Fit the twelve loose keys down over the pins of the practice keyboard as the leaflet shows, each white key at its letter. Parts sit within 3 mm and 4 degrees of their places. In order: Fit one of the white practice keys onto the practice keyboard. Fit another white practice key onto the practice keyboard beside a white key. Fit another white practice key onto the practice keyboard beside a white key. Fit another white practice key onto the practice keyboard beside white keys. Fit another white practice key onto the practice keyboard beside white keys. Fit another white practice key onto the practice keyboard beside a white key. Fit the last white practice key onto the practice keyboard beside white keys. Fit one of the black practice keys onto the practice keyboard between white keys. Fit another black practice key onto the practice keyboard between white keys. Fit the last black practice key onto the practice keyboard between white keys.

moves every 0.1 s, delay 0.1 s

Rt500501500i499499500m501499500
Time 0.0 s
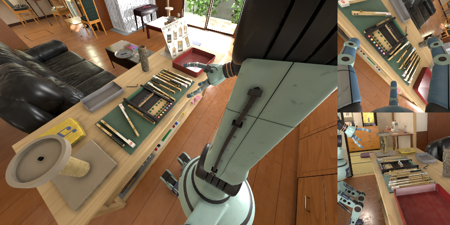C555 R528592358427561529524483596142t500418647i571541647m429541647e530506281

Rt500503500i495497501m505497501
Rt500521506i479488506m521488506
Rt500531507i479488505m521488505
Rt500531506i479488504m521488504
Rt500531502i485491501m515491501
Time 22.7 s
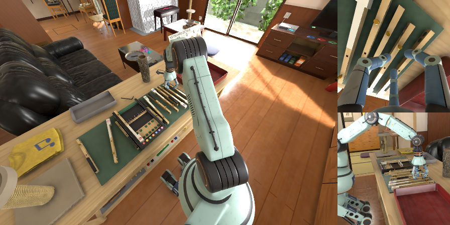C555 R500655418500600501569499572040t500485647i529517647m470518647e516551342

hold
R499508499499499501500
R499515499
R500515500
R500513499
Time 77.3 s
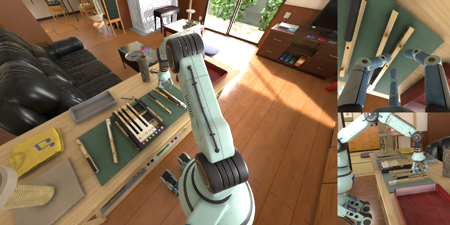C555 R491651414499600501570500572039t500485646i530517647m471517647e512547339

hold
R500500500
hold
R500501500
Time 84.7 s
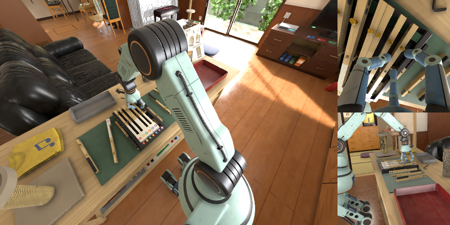C555 R445650365497600506569498572040t500485646i530517647m470517647e495531312

R484485455499459499500
R482493449499450499500
R483498452499448499500
R484500455499446499500
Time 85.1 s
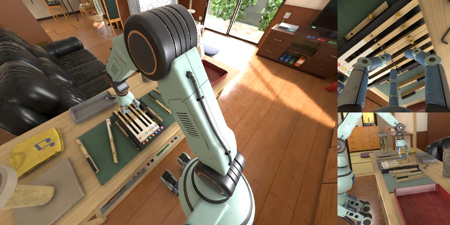C555 R439639348495600503520498598040t500485646i530517647m470517647e497524303

R484500458500447499500
R485500459500447499500
R485500458500446498500
R485500458500447498500
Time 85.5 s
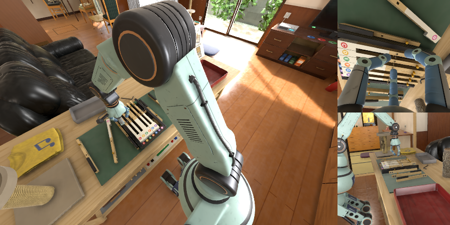C555 R432639328496600499442498581040t500485646i530517647m470517647e495522296

R484501456500446499500
R484502455500447499500
R484506454500448499500
R486520462500453500500
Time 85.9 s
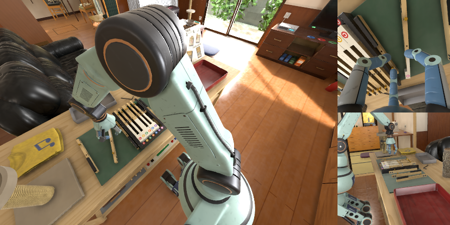C555 R426640312499600498403499523040t500485646i530517647m470517647e491522290

R490533473500461500500
R495533487500477500500
R498526496500491500500
R500514500500497501500
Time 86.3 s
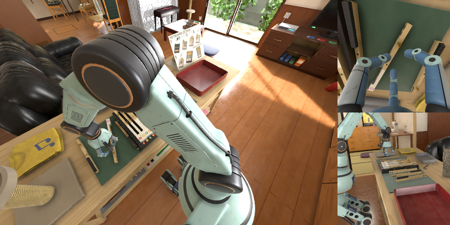C555 R422651297501600499410501457040t500485646i530517647m470517647e483528287

R500504500
hold
R500500500
R500501501
